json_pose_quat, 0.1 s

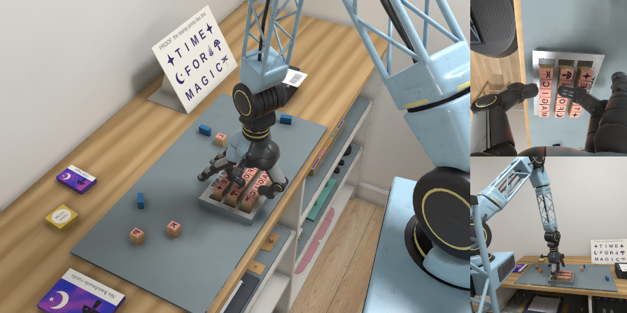R 477 -263 67, 4 -1 -100, 99 -13 4, 33, tips 0 -30 158, 30 117 163, 0 26 160, -30 118 163. Base. Camera 199 599 996, 26 -69 -67, -94 -35 0
{"arm": {"position": [0.477, -0.263, 0.067], "rotation": [0.018, 0.751, 0.660, 0.011], "gripper": 0.033, "thumb": [0.000, -0.030, 0.158], "index": [0.030, 0.117, 0.163], "middle": [0.000, 0.026, 0.160], "ring": [-0.030, 0.118, 0.163]}, "base": [0.000, 0.000, 0.000]}

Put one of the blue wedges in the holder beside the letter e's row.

{"arm": {"position": [0.480, -0.318, 0.068], "rotation": [0.018, 0.737, 0.676, 0.011], "gripper": 0.041, "thumb": [0.000, -0.033, 0.158], "index": [0.030, 0.124, 0.158], "middle": [0.000, 0.031, 0.160], "ring": [-0.030, 0.124, 0.158]}}
